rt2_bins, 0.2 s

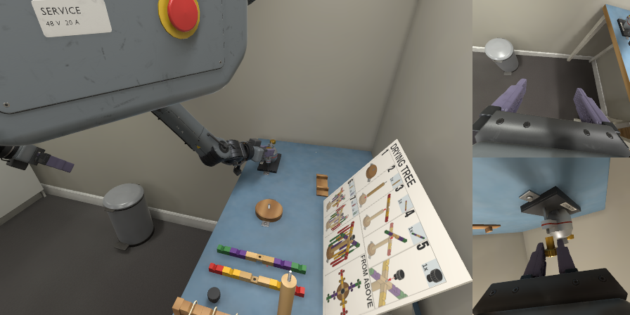R 201 -553 92, 1 -93 -37, 100 1 0, 25. L 508 84 180, 13 -62 -77, -94 -33 11, 94. Camera -340 95 587, 64 -56 -53, -67 -74 -3

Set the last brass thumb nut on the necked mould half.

0 128 128 125 128 127 129 255 128 128 128 128 128 128 0
